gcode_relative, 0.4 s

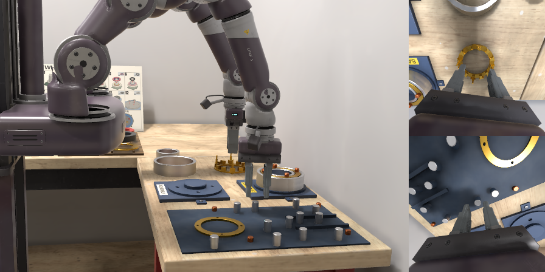R 450 -152 51, 1 0 -100, -97 26 -1, 30. L 486 221 72, 0 0 -100, 19 98 0, 51. Base. Camera 108 -1194 390, 20 96 -19, 98 -19 4

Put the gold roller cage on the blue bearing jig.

T1 G91 G1 X-0.5 Y-0.2 Z1.2
T2 G91 G1 X-0.5 Y-0.4 Z-3.4
